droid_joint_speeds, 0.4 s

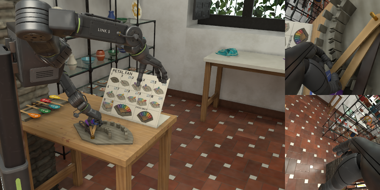R joints 45 131 -49 128 111 -39 6, 337 -451 1299, 0 0 -100, 100 0 0, 81, tips 13 -10 103, 18 89 104, 3 90 105, -11 90 102, -24 88 86. L joints 38 40 -102 107 -10 -61 70, 354 109 866, 11 22 -97, -86 51 2, 4, tips 15 -27 90, 15 -49 92, 6 -38 53, -8 -36 47, -18 -35 43. Torso joints 929. Base. Camera -235 -1300 1639, 50 79 -36, 85 -53 2

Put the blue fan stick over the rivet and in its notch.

[0.00, 0.00, 0.00, 0.00, 0.00, 0.00, 0.00, 0.00, 0.000, 0.000, 0.000, 0.000, 0.000, 0.000, 0.000, 0.000, 0.000, 0.000, 0.000, 0.000, 0.000, 0.000, 0.000, 0.00, 0.00, 0.00, -0.01, 0.00, 0.01, 0.00, 0.90, -0.001, 0.014, 0.003, 0.000, -0.012, 0.001, 0.000, 0.000, 0.000, 0.000, 0.000, 0.000, 0.000, 0.000, 0.000, 0.000, 0.000, 0.000, 0.000]
